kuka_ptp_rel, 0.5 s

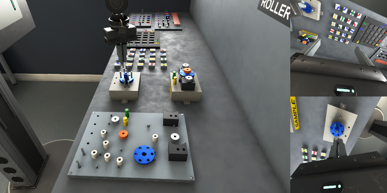R joints 107 -5 -112 87 -68 18 68, 503 16 119, -1 -1 -100, -91 -42 1, 5. L joints 132 15 -131 76 -74 46 143, 590 231 332, 0 0 -100, 0 100 0, 110. Torso joints 758. Base. Camera 573 -646 449, 2 79 -62, 100 -3 -2

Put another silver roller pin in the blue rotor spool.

R: PTP_REL {A1 -2.22, A2 -0.58, A3 -1.02, A4 -1.04, A5 0.75, A6 -1.77, A7 -0.41}
R: GRIP(0.0)
L: PTP_REL {A1 0.01, A2 0.23, A3 -0.01, A4 0.13, A5 0.05, A6 -0.08, A7 -0.05}
